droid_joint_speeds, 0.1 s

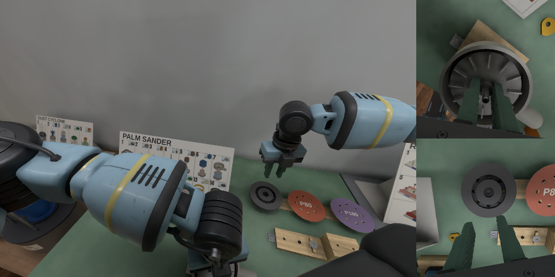R joints 135 64 -115 119 97 -82 -113, 420 -320 181, 0 -1 -100, -27 -96 1, 29. L joints 120 -3 -104 116 -88 73 112, 263 -69 122, -1 0 -100, -10 -99 0, 16. Torso joints 455. Base. Head -16 36. Camera 168 -24 565, 77 -22 -59, -28 -96 0

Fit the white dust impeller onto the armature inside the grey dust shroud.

[0.00, 0.00, 0.00, -0.01, 0.00, 0.00, -0.01, 0.73, -0.01, -0.01, -0.02, -0.01, -0.01, -0.01, 0.00, 1.00, -0.001, 0.000, 0.000, 0.00, 0.00, 0.00]
